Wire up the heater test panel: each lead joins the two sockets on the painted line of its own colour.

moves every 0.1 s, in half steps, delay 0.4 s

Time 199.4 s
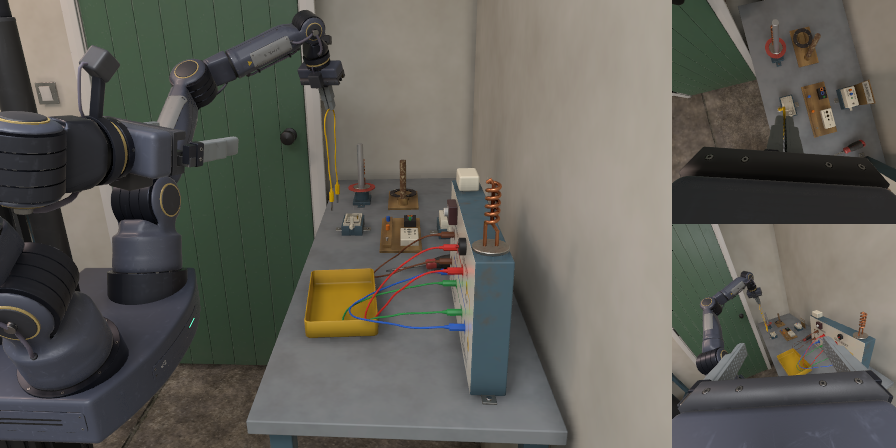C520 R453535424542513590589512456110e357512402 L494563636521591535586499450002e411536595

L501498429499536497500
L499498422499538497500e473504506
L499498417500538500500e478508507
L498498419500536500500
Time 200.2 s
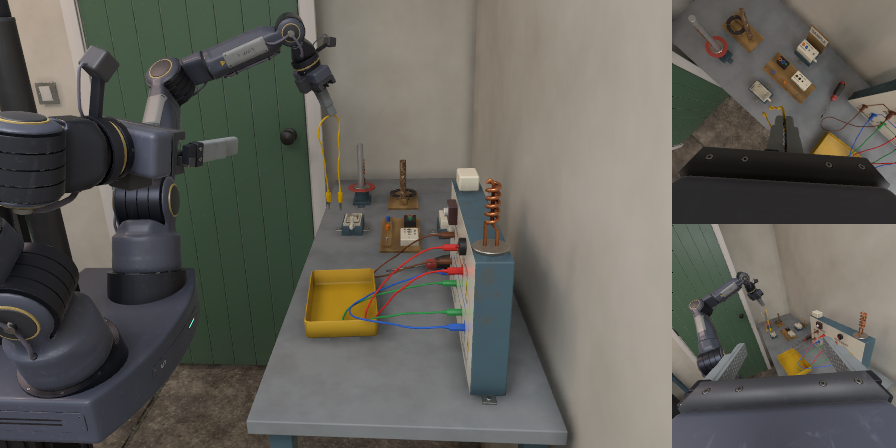C520 R453535424542513590589512456110e357512402 L494563607538591518547498412002e398535596

L498500419498536499500
L498498419499536497500
L496498418499536497500
L496498418500536500500
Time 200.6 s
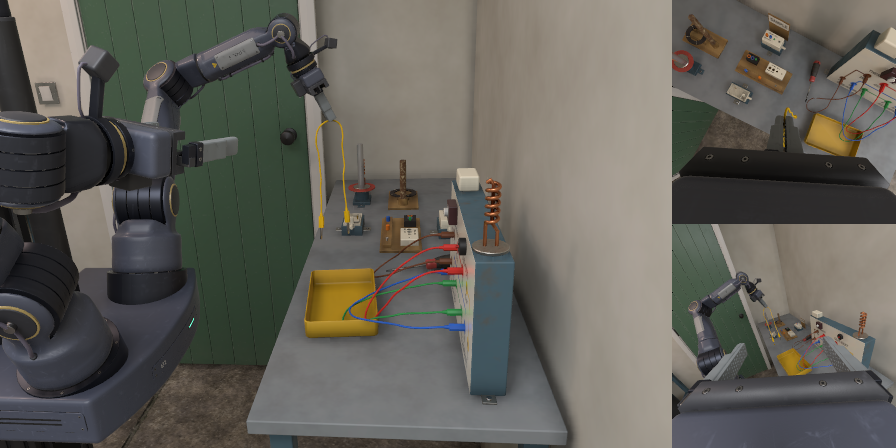C520 R453535424542513590589512456110e357512402 L494563589543590507520498402002e397537598

L496498418500538500500
L497498416499538497500
L496498418499536497500
L496498418501536498500
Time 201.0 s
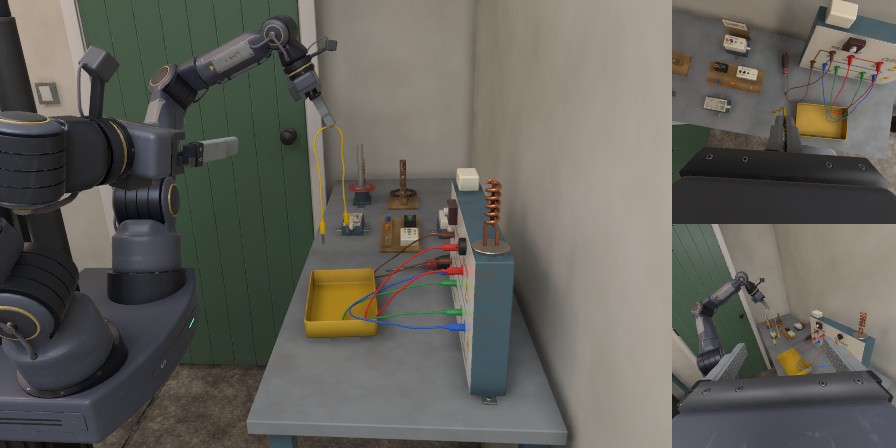C520 R453535424542513590589512456110e357512402 L494563572544590494492497400002e401540599

L494500418500538500500
L494498418498538499500
L494498418498538499500
L495498420501536498500
